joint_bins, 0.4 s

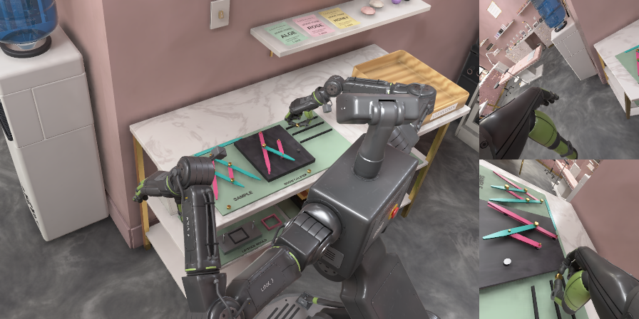R joints 37 85 -48 102 96 -44 -21, 441 -415 64, 0 -1 -100, 87 50 0, 3, tips 18 33 106, 18 58 108, 6 45 64, -10 41 58, -22 41 52. L joints 6 95 38 121 97 -94 34, 344 372 357, 0 0 -100, -100 0 0, 96, tips 15 12 123, 21 -106 124, 4 -106 125, -13 -107 122, -28 -104 102. Torso joints 362. Base. Camera -244 932 1289, 41 -60 -69, -78 -62 7

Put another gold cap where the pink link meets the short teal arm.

128 117 127 181 70 123 195 1 128 128 128 128 128 128 128 128 128 128 128 128 128 128 128 128 128 128 128 128 128 128 255 128 128 128 128 128 128 128 128 128 128 128 128 128 128 128 128 128 128 128
